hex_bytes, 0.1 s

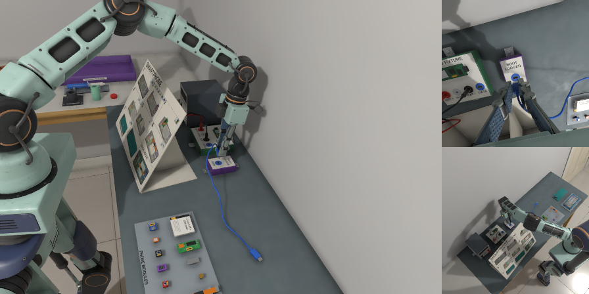R 51 613 808, -15 99 -6, 36 0 -93, 15. Base. Camera 702, 5 60 80, 100 -8 0

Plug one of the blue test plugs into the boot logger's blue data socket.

8027FC8057FA7FF809FFF800800800
